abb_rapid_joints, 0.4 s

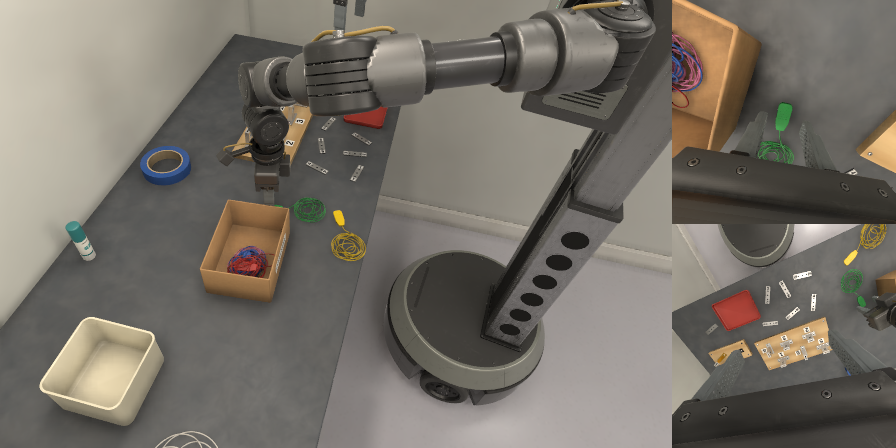R joints 128 -18 -125 76 -50 46 -171, 510 89 332, 0 0 -100, 0 100 0, 110. L joints 88 36 -121 77 -58 5 -23, 567 367 40, 0 0 -100, 41 -91 0, 44. Torso joints 838. Camera 212 991 790, 20 -62 -76, -93 -37 6
T_ROB_R: MoveAbsJ [128.0,-18.3,-124.8,75.7,-50.3,45.8,-170.8], vmax, fine, tool0;
T_ROB_R: g_MoveTo 110.0;
T_ROB_L: MoveAbsJ [87.9,36.3,-121.2,77.0,-58.0,5.4,-23.1], vmax, fine, tool0;
T_ROB_L: g_MoveTo 43.7;
Set_torso [838.0];

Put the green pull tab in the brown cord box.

T_ROB_R: MoveAbsJ [128.0,-18.3,-124.8,75.8,-50.3,45.7,-170.7], vmax, fine, tool0;
T_ROB_L: MoveAbsJ [84.8,35.4,-121.3,74.4,-55.8,4.7,-23.9], vmax, fine, tool0;
